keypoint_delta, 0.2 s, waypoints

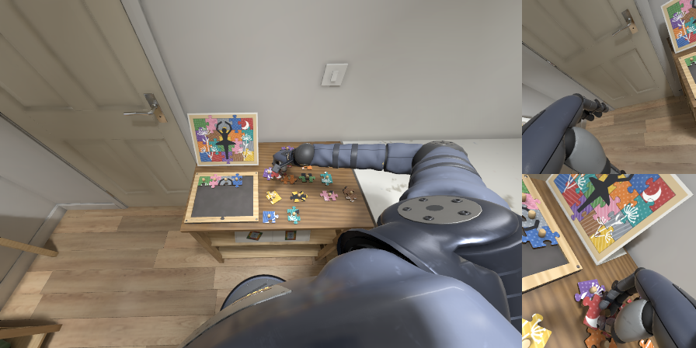R 81 626 470, 1 100 -1, -50 1 87, 6, tips 15 36 125, 24 58 125, 6 58 126, -10 40 65, -21 39 58. L -451 311 42, 0 100 0, 44 0 -90, 96, tips 15 12 123, 21 -106 124, 4 -106 125, -13 -107 122, -28 -104 102. Base. Head -26 54. Camera 697, 0 81 59, 100 0 0

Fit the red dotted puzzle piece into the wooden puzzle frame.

R394511492488499503511499497t500503499i500499500m500498499r500501501l500500500 L499501501 B500500500
